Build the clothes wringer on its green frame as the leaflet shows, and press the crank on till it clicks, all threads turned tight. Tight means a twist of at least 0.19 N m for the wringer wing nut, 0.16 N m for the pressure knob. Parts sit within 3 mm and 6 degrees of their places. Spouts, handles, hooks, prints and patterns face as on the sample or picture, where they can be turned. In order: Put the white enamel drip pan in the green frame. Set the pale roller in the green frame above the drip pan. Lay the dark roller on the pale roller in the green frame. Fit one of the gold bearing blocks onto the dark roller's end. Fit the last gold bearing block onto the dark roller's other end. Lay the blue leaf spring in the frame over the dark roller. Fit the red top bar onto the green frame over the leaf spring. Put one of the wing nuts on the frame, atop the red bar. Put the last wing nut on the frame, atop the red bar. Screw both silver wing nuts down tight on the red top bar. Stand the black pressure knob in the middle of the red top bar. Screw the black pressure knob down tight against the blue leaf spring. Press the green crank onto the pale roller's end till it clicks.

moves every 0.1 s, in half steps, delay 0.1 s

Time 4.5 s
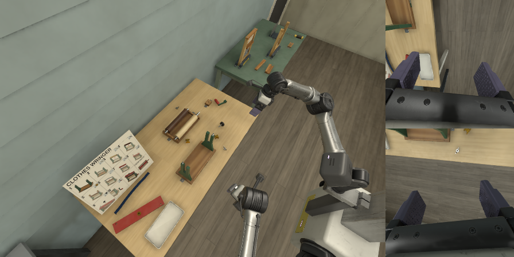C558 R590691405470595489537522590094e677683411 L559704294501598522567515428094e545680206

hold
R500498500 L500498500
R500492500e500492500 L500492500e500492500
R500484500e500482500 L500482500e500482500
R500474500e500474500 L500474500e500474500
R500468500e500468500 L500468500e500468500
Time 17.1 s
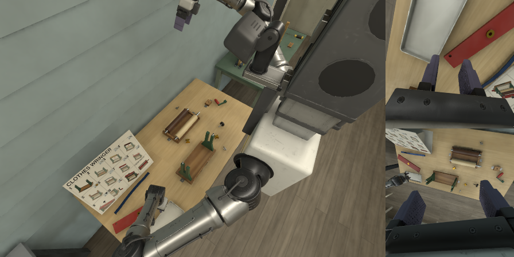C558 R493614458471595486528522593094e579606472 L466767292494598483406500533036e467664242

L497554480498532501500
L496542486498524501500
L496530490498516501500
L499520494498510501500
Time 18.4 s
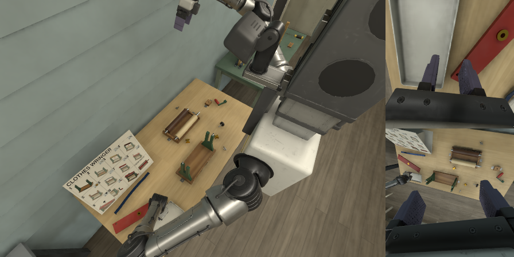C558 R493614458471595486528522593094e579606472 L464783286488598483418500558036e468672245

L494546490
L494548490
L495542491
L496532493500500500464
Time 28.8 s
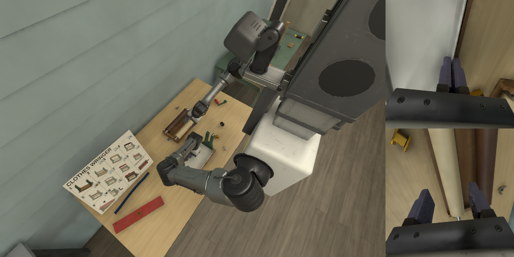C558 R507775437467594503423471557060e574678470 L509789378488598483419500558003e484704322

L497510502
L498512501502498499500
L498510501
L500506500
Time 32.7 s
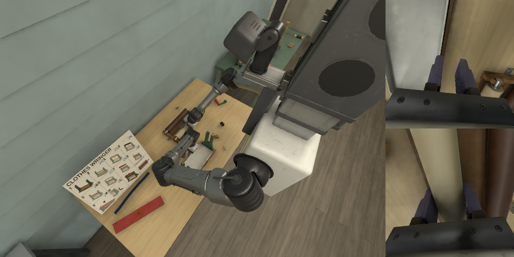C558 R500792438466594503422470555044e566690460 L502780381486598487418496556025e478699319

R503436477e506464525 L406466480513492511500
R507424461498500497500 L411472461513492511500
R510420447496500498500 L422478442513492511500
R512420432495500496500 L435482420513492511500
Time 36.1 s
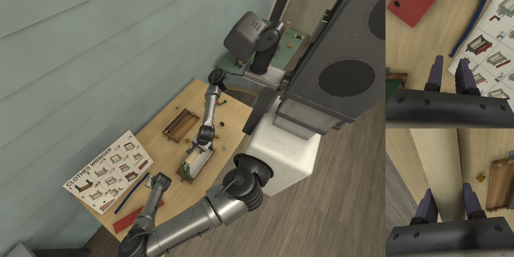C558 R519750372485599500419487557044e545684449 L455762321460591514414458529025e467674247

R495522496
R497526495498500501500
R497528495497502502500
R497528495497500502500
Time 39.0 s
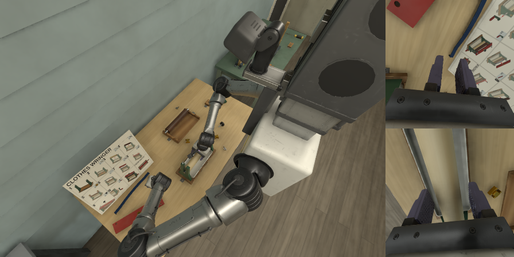C558 R520770373480598493419488558061e554695447 L455762321460591514414458529025e467674247

R478452549502500503500
R469464564504500502500
R460476576505500504500
R454492586503500505500
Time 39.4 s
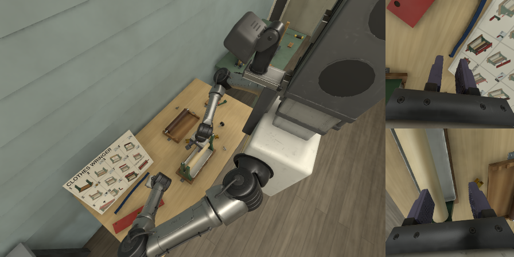C558 R515761384478597495420485558061e554686455 L455762321460591514414458529025e467674247

R455506595503500505500e522462536
R456516600503500505500
R458520600503500505500
R461524601503500505500
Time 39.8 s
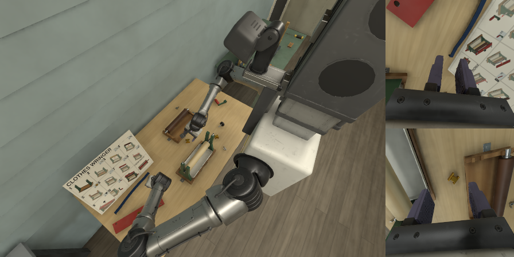C558 R505763403474597497420481557061e558679462 L455762321460591514414458529025e467674247

R464526602503500505500
R464526602504500507500e510486513
R464526599
R464526599505498504500
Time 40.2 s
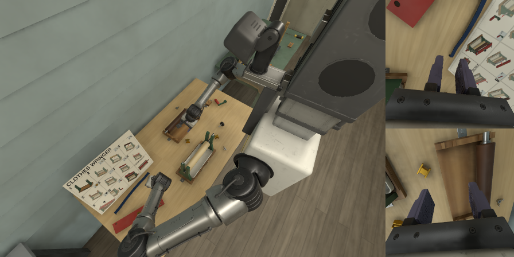C558 R498768424471596499421476557061e562676466 L455762321460591514414458529025e467674247

R466526598505498504500
R472522588503500505500
R476518571503500505500
R480514552
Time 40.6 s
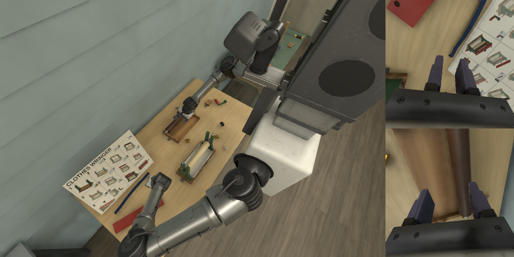C558 R491773443468595501422473556061e562675466 L455762321460591514414458529025e467674247

R486510534501500502500
R493504519
R498502508
hold
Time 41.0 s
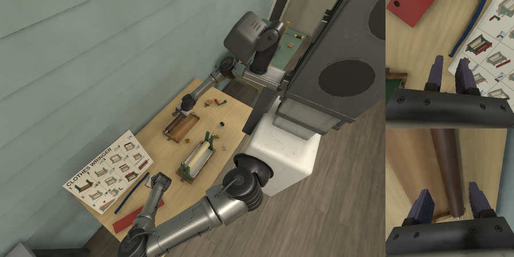C558 R489774450467594502422471555061e561675465 L455762321460591514414458529025e467674247

hold
hold
R497510499
R493522500
R487540501e478522476
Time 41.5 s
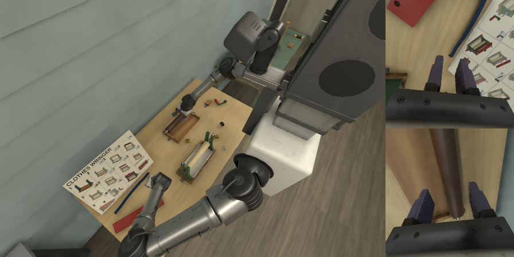C558 R488776450467594502422471555061e561676465 L455762321460591514414458529025e467674247

R483550503503502501500e472532466
R482556504
R483556503
R485546502
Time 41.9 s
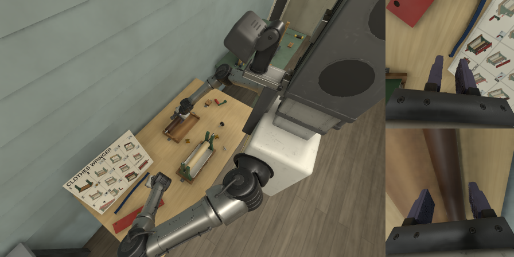C558 R485786451467594503422471556061e556682459 L455762321460591514414458529025e467674247

R488536503500500500460
R492524502500500500460
R496514500500500500460
hold
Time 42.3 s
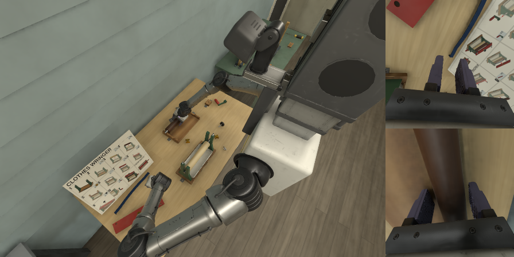C558 R482793451467594503422471556061e553689452 L455762321460591514414458529025e467674247

R498502501
R498500501500500500460
R500502500500500500460
R503502498500500500490
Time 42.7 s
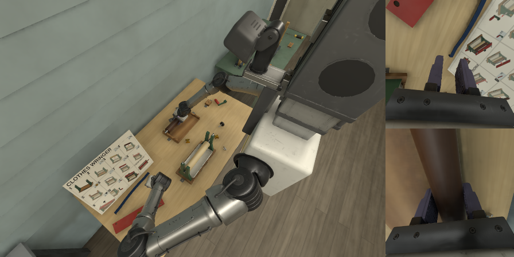C558 R482793451466594503422470556044e553690451 L455762321460591514414458529025e467674247

R503502498500500500490
R502502499500500500490
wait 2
R502498499
R501492497
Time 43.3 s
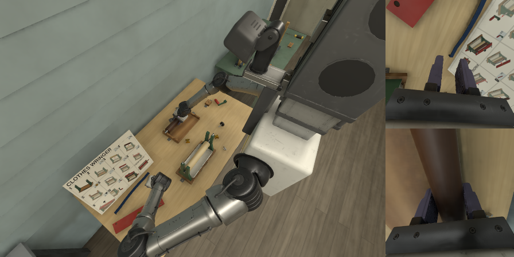C558 R482793451466594504422470556044e553690451 L455762321460591514414458529025e467674247

R502480496
R503464493
R506446482
R506434475
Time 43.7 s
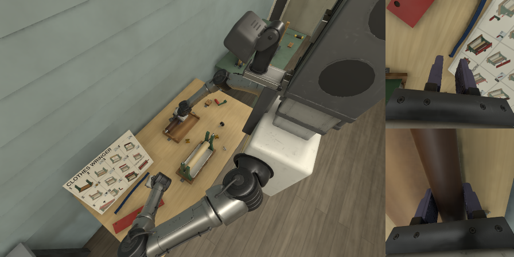C558 R483789450467594503422470556044e553687453 L455762320460591514414458529025e467674247

R507422458
R512422443
R517424429e511458529
R521428419e505466520
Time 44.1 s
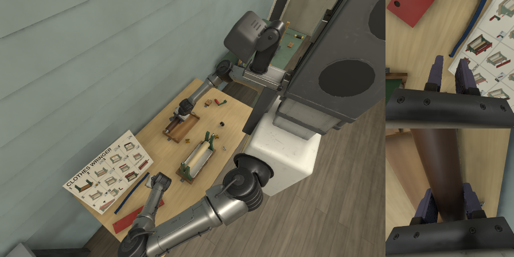C558 R485775441467594504422470556044e556678461 L455762321460591514414458529025e467674247

R525428414e505472516
R531432416e505480511
R538438413e502486508
R542442411e499492503
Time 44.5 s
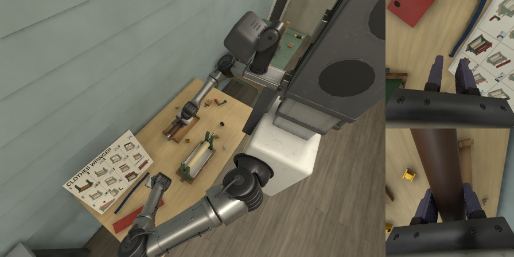C558 R491761423467594504422470556044e558672465 L455762321460591514414458529025e467674247

R545444412e496498498
R546444411e490496495
R547446413e481498488
R546444411e476502484
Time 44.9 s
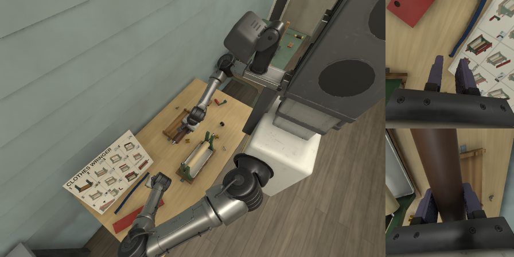C558 R501750405467594504422470556044e557671465 L455762321460591514414458529025e467674247

R548450410e471510476
R548458410e464514468
R546472411e462524460
R542484418e463532455
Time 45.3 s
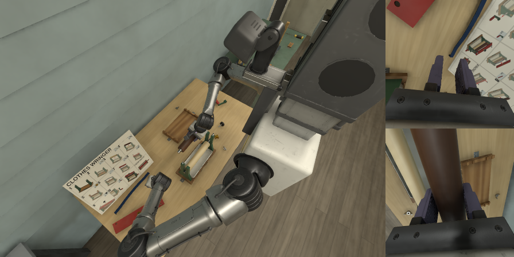C558 R511741387467594504422471556044e551672460 L455762321460591514414458529025e467674247

R536500429e470538455
R529514445e479536461
R519522465e489530471
R509524480e497522483
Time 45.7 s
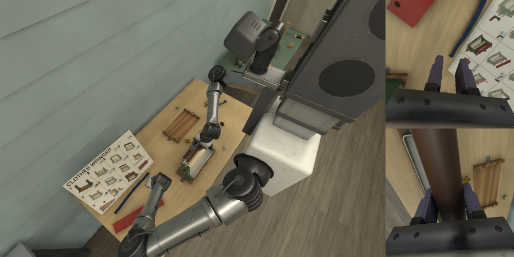C558 R518742373467594503422471556044e545680451 L455762320460591514414458529025e467674247

R503520493e502514492
R501512497e501508497
Re500502500
hold
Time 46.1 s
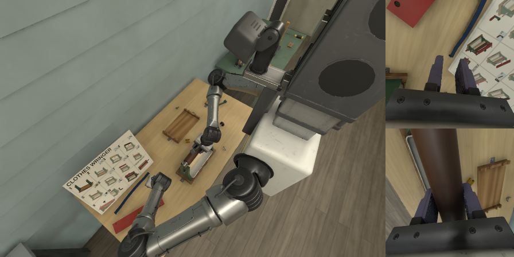C558 R519746372467594503422471555044e545683449 L455762321460591514414458529025e467674247

R500496500
hold
hold
R505498504503502498500
R509498506507502496500
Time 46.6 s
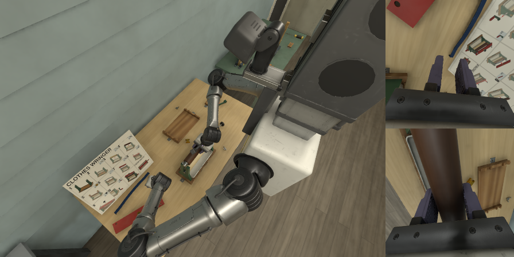C558 R519746372467594503422471556044e545684449 L455762321460591514414458529025e467674247

R508504505509500492500
R504510502509500492500
R500516500
R500518496
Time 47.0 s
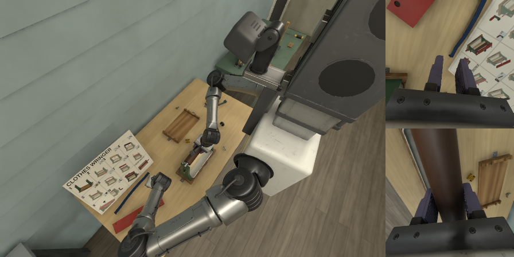C558 R520748373472595509421471554044e544684447 L455762321460591514414458529025e467674247

R497522495
R497522495
R498526497498498501500
R498528497495500503500
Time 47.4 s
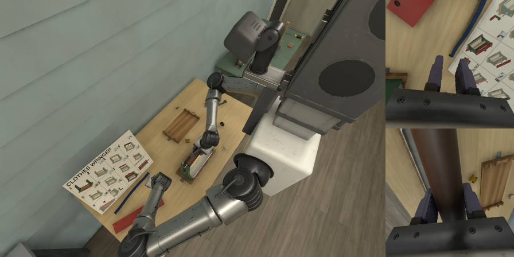C558 R520753372472595510421471554044e544687445 L455762321460591514414458529025e467674247

R500530496493502504500
R501532497493502507500e514516501
R502536499493502507500e514516501
R502540499493502504500
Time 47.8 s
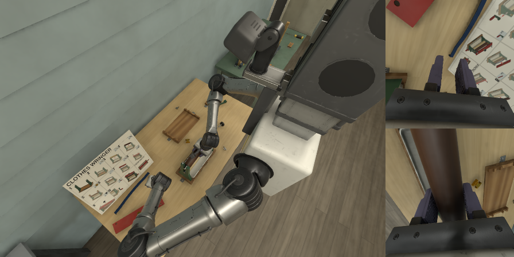C558 R519760372468595506422471555044e547690446 L455762321460591514414458529025e467674247

R503528501495502503500
R503516501
hold
hold
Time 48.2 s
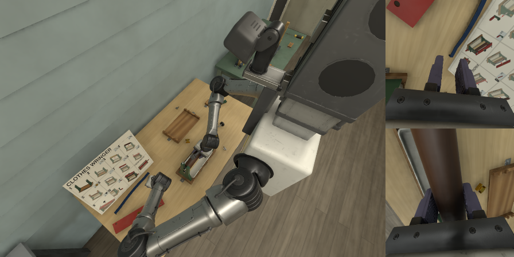C558 R519766372466594503422470556044e549693445 L455762321460591514414458529025e467674247

hold
R502504499501502497514
hold
hold
hold
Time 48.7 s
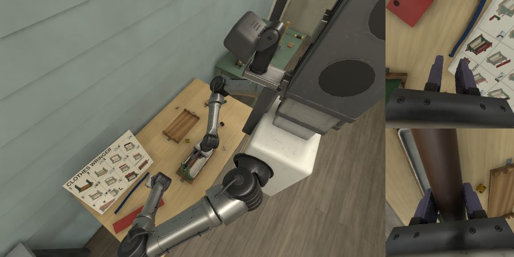C558 R520766372467594503422471556050e549693446 L455762321460591514414458529025e467674247

hold
hold
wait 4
L502502503500502500522
L505502511499504498500
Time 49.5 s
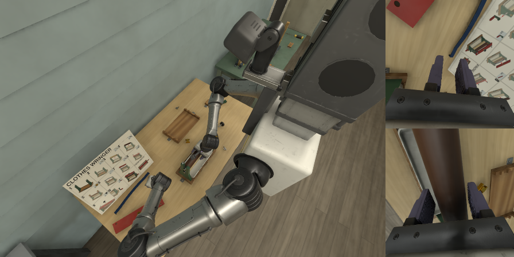C558 R520766372467594503423471556058e549693445 L455762321460591514414458529025e467674247

L511506526498510497500
L515510544496514498500
R501496502 L524514563492520495500
R503490501 L532518579491526494500
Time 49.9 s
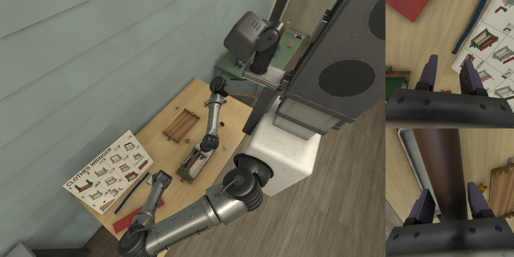C558 R520766372467594503423471556058e549693445 L457763325463592515415460535045e466676251

R505482501 L536520590490530492500
R510470501 L540522595490532492500e482520600
R511458510499504503500 L543520598490532492500e485516605
R510446520499508503500 L543520598490532492500e492516606
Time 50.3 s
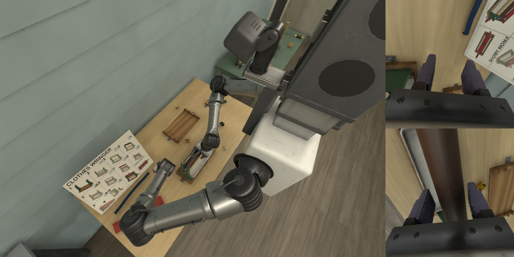C558 R521763372467594503423471556058e549692446 L464767343471594515422467554047e462680269

R507438535498514501500 L547520593489532490500e500516603
R503430555499520503500 L549520592489532490500e505514605
R502434572499526503500 L552520593490532492500
R501442586499530503500 L555520590490532492500
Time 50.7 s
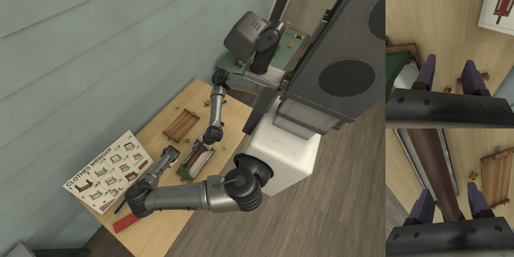C558 R522750379466594506429470563058e552685454 L473772362480597514435476572047e461683290

R506452597499532503500e561450566 L559520588489532493500
R510460604500532504500 L558520587489534493500
R516470607499532505500 L558520587490534492500
R522480609499532505500 L558520587489532490500
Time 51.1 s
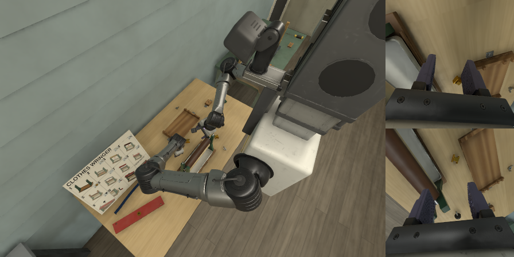C558 R523739398466593513445469578058e564675467 L485776381488599510453486587047e467687312

R523486610499532505500e597458548 L558520587490530492500
R524494612500532504500 L554518584490530492500
R527502613499534503500 L548518574491528494500
R530512611499534503500 L539514560492524495500
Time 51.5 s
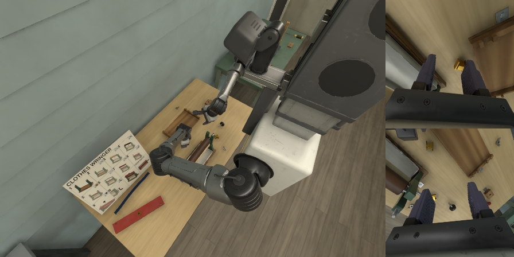C558 R528736421466592520466468588058e585667477 L496780399496600504473495596047e478691331

R530516611499532505500e589472516 L530510545495518496500
R531522608499532505500 L519506531496512498500
R530522606499532505500 L509504515499506498500
R531522605499532503500 L506502506
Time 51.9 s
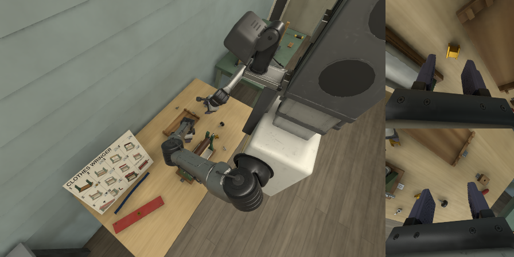C558 R534739444469591526488469594058e603662481 L503782409499600500487500599047e488693341

R528520593499528503500
R523516580499524503500 L498500501
R516512561499518503500
R511508540499512503500
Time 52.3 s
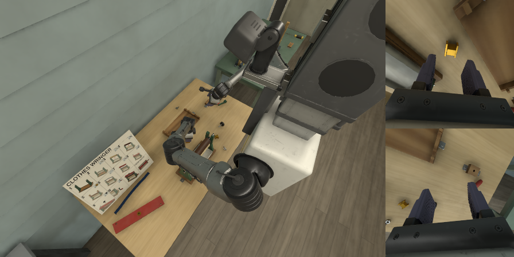C558 R539743463473591532509470595058e615660480 L504783410500600500488500599047e489693342

R507504519501506502500
R502502508
hold
hold
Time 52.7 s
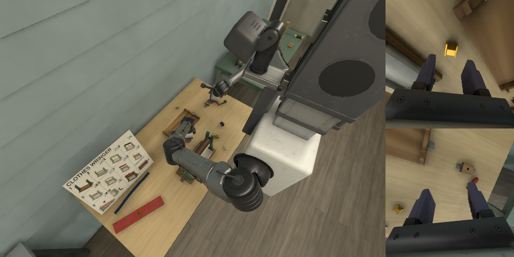C558 R541744469474591533515470594058e617660480 L504783410500600500488500599047e489693342

hold
L500506500
L498514501
L499524503
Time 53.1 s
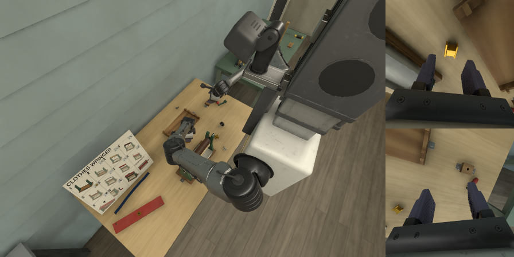C558 R541745469473590533514470594058e617660480 L503784410500600500488500599047e489693342

L499530503
L498534501
L500536500e529516513
L501532502500498500500
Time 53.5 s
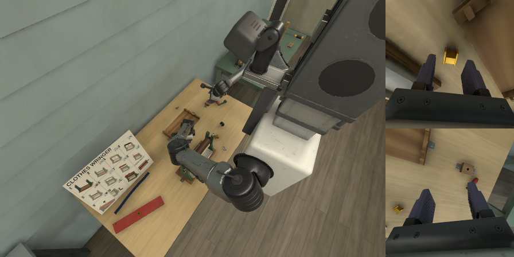C558 R541745469473590533514470594058e617660480 L503790410500600500488500599047e494697343

L500526500500498500460
L500518500500500500460
L499512498500500500460
L500506500
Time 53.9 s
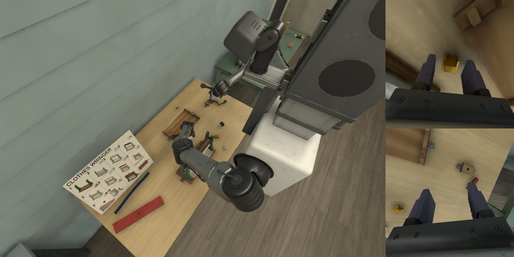C558 R541745469473590533514470594058e617660480 L503795410500600500487500599046e499700345

L500502500500500500460
hold
hold
hold
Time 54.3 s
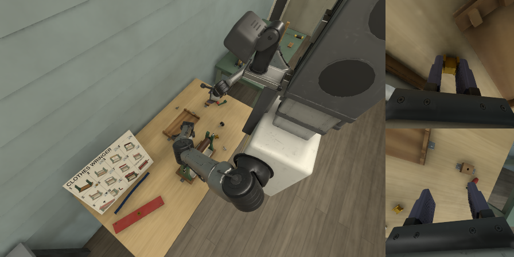C558 R541745469473590533514470594058e617660480 L503795410500600500487500599025e500700345

hold
R502504496497504499488 L498496501
R504508491497508499500 L500490500
R506514482496512500500e487504501 L499478498
R507520473493518500500 L499466494500502500500
R511528465490526499500 L500450484500506500500
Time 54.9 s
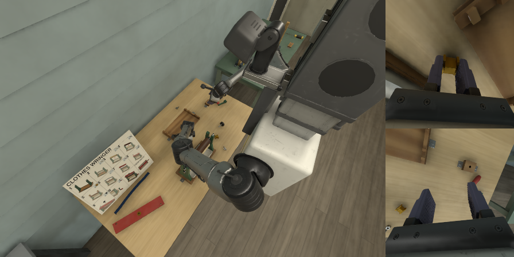C558 R542746467475591533519471594053e616660480 L503793410500600500487500599025e497699345

R515534456487532498500 L500436474500512500500
R516538453488534500500 L500426458500516500500e423448465
R515540451488534500500 L500420446499520498500
R516540450486536499500 L501416436499524498500
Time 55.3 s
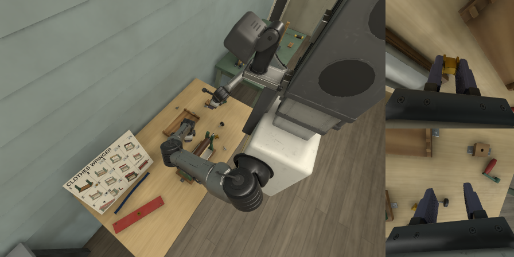C558 R544752459482594530538479590046e612665480 L504781405500600500494500600025e484691339

R515540448486536499500 L501416429497526499500
R516540450486536499500 L503416428499528498500
R516540450486534499500 L503414428499528498500e444436450
R516538450486536499500 L502414426499528498500e449432451
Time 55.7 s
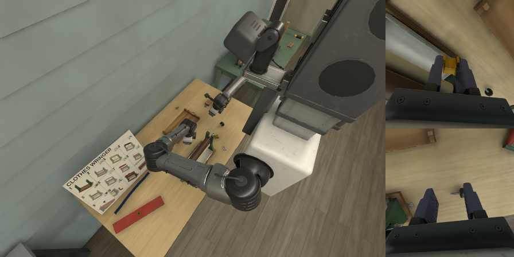C558 R548761448490596524560487579046e608672478 L504764392500600500512500599025e469679328

R516538450487536498500 L502418426500528500500e454434448
R516540450487536498500 L499424421499528498500e459436445
R515540448486534499500 L498430417497528499500e464440440
R515538448486534499500 L495440412497526499500e468446433
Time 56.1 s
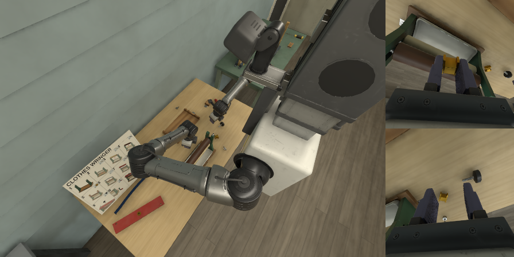C558 R551769438496599517578493562046e606680475 L504747376500600500531499595025e459665317

R515538448486536499500 L493452408500526500500
R514538449487536501500 L490470407500526500500
R513536452488532500500 L490486415499524498500
R514530461490528499500e496526486 L491504431499520498500
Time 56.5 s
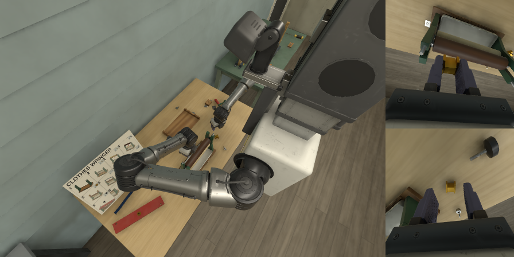C558 R554777427499600507591498541046e605687471 L503737358500600500548500588025e454656302

R509524469490522499500 L491516447500514500500
R506516480493516500500 L495524465498510501500
R506510487497510499500 L498526482
R503506493 L499522494
